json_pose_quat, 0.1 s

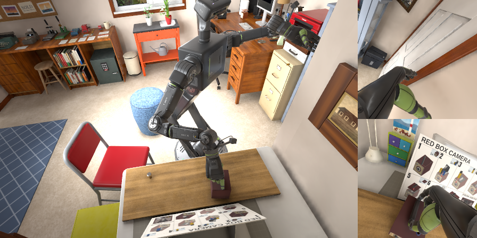R 432 -489 124, 20 13 -97, 57 -82 1, 35, tips 15 14 124, 15 83 125, 7 45 63, -10 42 56, -22 42 51. L 539 125 553, 73 -65 -20, -60 -75 26, 96, tips 15 12 123, 21 -106 124, 4 -106 125, -13 -107 122, -28 -104 102. Base. Camera 579 -901 939, -48 53 -69, 79 61 -8
{"right": {"position": [0.432, -0.489, 0.124], "rotation": [0.033, -0.947, -0.296, -0.117], "gripper": 0.035, "thumb": [0.015, 0.014, 0.124], "index": [0.015, 0.083, 0.125], "middle": [0.007, 0.045, 0.063], "ring": [-0.010, 0.042, 0.056], "little": [-0.022, 0.042, 0.051]}, "left": {"position": [0.539, 0.125, 0.553], "rotation": [0.303, 0.754, -0.177, 0.555], "gripper": 0.096, "thumb": [0.015, 0.012, 0.123], "index": [0.021, -0.106, 0.124], "middle": [0.004, -0.106, 0.125], "ring": [-0.013, -0.107, 0.122], "little": [-0.028, -0.104, 0.102]}, "base": [0.000, 0.000, 0.000]}

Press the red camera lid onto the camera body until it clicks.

{"right": {"position": [0.431, -0.488, 0.109], "rotation": [0.032, -0.948, -0.295, -0.116], "gripper": 0.020, "thumb": [0.016, 0.033, 0.121], "index": [0.016, 0.064, 0.123], "ring": [-0.011, 0.042, 0.056], "little": [-0.021, 0.041, 0.052]}, "left": {"position": [0.538, 0.126, 0.553]}}
